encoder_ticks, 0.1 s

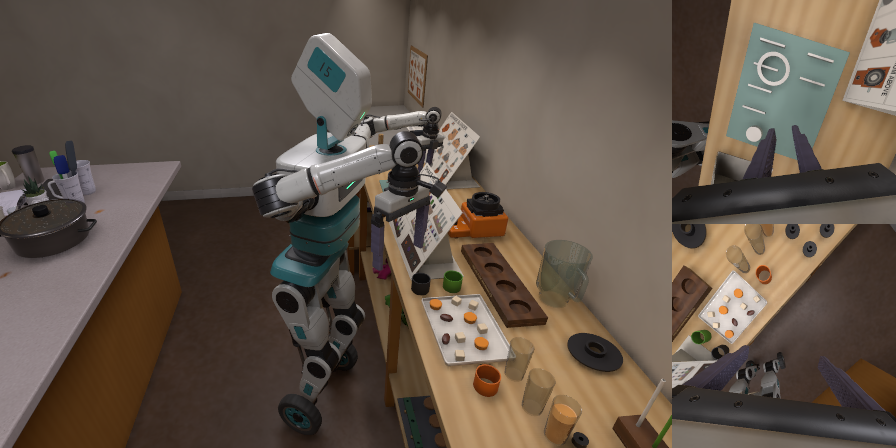R joints 145 52 -121 84 -60 109 -127, 430 -360 362, 0 0 -100, -42 -91 0, 128. L joints 101 109 -87 100 -91 108 -44, 231 602 150, -8 -2 -100, 57 82 -7, 30. Torso joints 389. Base. Camera 667 -1151 932, -39 76 -51, 90 44 -2
3702,2643,677,3007,1364,3286,601,128,3195,3293,1056,3190,1016,3280,1546,30,389,0,0,2048

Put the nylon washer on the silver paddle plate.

3703,2644,673,3010,1364,3283,601,128,3087,3366,1099,3178,1031,3229,1579,30,390,0,0,2048
